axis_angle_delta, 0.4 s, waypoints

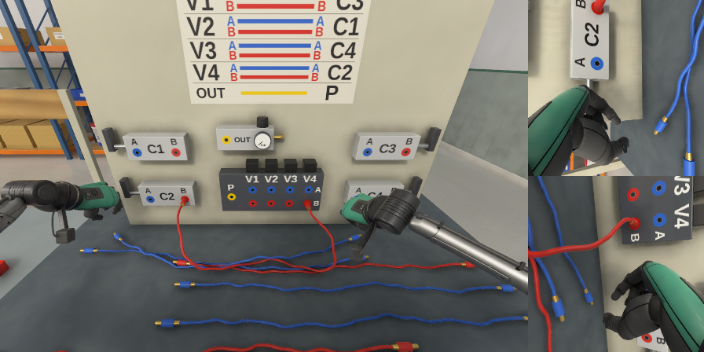R 608 -263 100, 35 -50 -79, 83 56 1, 10, tips 15 29 124, 16 66 125, 6 43 74, -10 40 66, -21 39 60. L 653 452 109, 43 42 -80, -71 71 -1, 11, tips 15 -29 124, 15 -66 127, 7 -44 74, -10 -40 66, -21 -39 59. Base. Head 0 22. Camera 138 0 502, 89 0 -46, 0 -100 0

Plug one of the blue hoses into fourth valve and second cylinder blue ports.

right position: -0.3 -1.5 -4.9; rotation: -0.02 -0.04 -1.00 10.8; gripper: 1.1; thumb: 0.0 0.0 0.0; index: 0.0 0.0 0.0; middle: 0.0 0.1 0.0; ring: 0.0 0.0 0.0; little: 0.0 0.0 0.0
left position: 1.4 0.9 -4.0; rotation: 0.04 -0.07 1.00 8.8; gripper: 1.1; thumb: 0.0 0.0 0.1; index: -0.1 0.0 0.0; middle: 0.0 0.0 0.0; ring: 0.0 0.0 0.0; little: 0.0 0.0 0.0
base: 0.0 0.0 0.0
